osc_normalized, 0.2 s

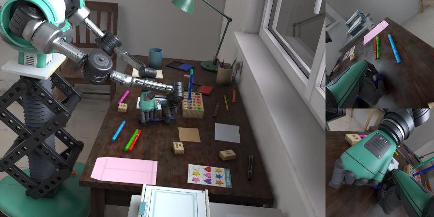R 560 -66 -1, 0 1 -100, -22 98 1, 0, tips 15 39 104, 18 58 106, 7 45 63, -11 43 56, -22 42 51. L 467 -91 -5, 1 1 -100, -15 99 1, 0, tips 21 -38 105, 19 -58 106, 7 -45 63, -10 -43 56, -22 -41 51. Base. Camera 570 -1510 780, -2 90 -44, 100 6 8

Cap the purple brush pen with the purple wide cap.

[0.000, 0.000, 0.000, 0.000, 0.000, 0.000, 1.00, -0.002, 0.004, -0.009, -0.003, 0.000, 0.009, 0.000, 0.000, 0.000, 0.000, 0.000, 0.000, 0.000, 0.000, 0.000, 0.000, 0.000, 0.000, 0.000, 0.000, 0.000, 1.00, 0.000, 0.000, 0.000, 0.000, 0.000, 0.000, 0.000, 0.000, 0.000, 0.000, 0.000, 0.000, 0.000, 0.000, 0.000, 0.000, 0.000, 0.000]
